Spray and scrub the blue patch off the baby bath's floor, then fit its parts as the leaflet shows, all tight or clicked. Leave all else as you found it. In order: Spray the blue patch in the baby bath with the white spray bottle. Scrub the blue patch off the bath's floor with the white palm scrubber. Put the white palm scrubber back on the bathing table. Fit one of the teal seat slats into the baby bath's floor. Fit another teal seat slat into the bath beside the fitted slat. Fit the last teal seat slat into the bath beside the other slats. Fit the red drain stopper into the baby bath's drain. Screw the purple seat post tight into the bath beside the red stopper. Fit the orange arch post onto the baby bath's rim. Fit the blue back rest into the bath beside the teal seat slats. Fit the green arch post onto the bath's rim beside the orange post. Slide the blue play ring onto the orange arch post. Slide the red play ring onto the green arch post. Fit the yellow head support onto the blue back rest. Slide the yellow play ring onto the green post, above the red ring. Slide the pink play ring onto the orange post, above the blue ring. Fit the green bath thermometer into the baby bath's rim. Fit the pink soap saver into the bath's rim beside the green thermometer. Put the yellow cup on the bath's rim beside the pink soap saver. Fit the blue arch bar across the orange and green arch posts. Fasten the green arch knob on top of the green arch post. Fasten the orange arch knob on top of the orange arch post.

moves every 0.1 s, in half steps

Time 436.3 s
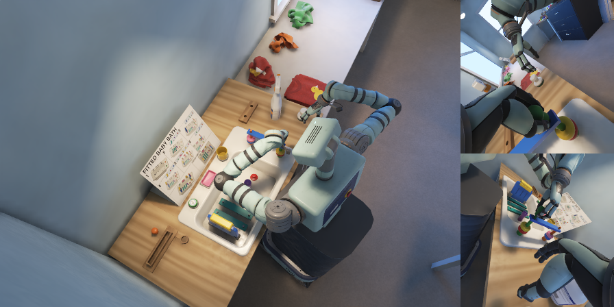C561 R577837476500600500404500470056t513505605i518573605m504573606e666815473 L539836443499600502453501412016t513475604i517447605m503446605e470821386

hold
L500492502502500502500
L498484508
L499486516
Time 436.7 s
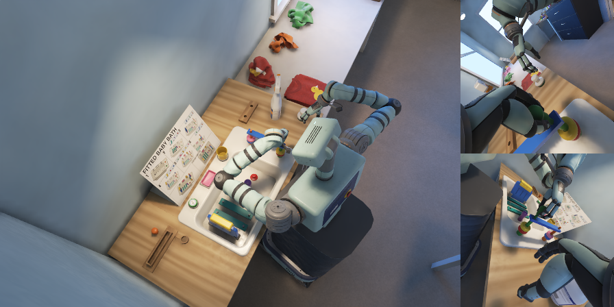C561 R577837476500600500404500470056t513505605i518573605m504573606e666815473 L539834445498600502453501412016t513475604i517447605m503446605e470819387

L498494520502500500500
L499500512
hold
L500500498
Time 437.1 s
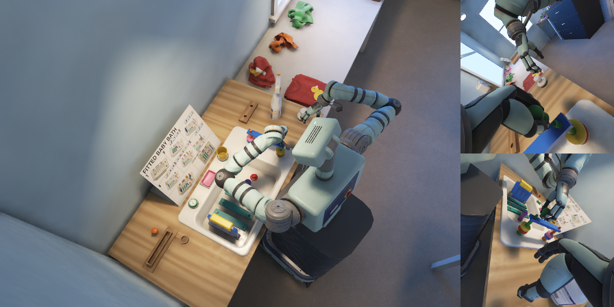C561 R577837476500600500404500471056t513505605i518573605m504573606e666815473 L538833448498600503453501412016t513475604i517447605m503446605e471819388

hold
hold
hold
L499502494
L500504490
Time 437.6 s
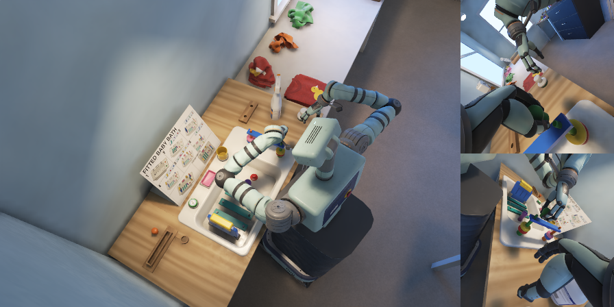C561 R577837476500600500404500470056t513505605i518573605m504573606e666815473 L538833448498600503453502412016t513475604i517447605m503446605e471819388

L501504486
L501504486
L501504486
L501504486
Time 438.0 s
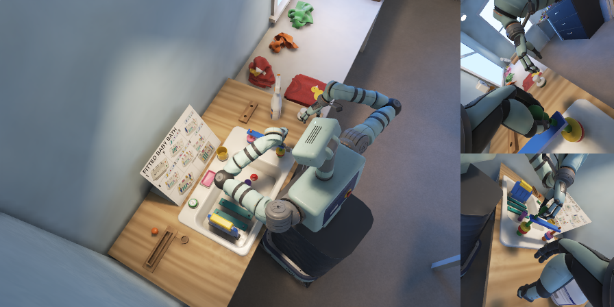C561 R577837476500600500404500470056t513505605i518573605m504573606e666815473 L539833445498600503453502412016t513475604i517447605m503446605e470819387

L501504486
L501504488
L501504494
L501506496
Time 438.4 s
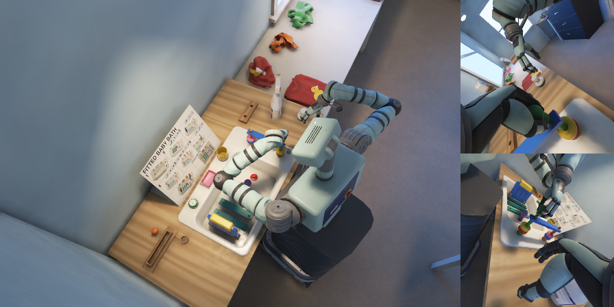C561 R577837476500600500404500470056t513505605i518573605m504573606e666815473 L539834444498600503453502412016t513475604i517447605m503446605e470819386

L501510496
L500510498
L500510498
L498510498
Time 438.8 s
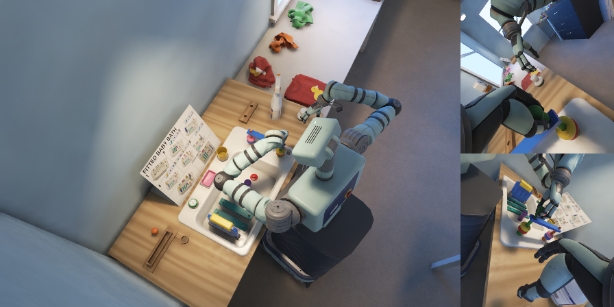C561 R577837476500600500404500471056t513505605i518573605m504573606e666815473 L539836444498600503453502412016t513475604i517447605m503446605e470821386

L499510496
L499512496
L498512498
L498510498e504514499
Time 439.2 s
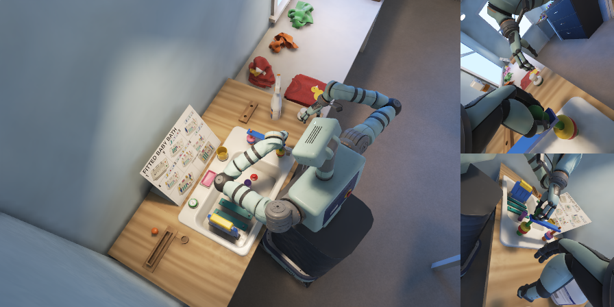C561 R577837476500600500404500471056t513505605i518573605m504573606e666815473 L539838444498600503453502412016t513475604i517447605m503446605e470822385

L501510496
L501510496
hold
L498500498
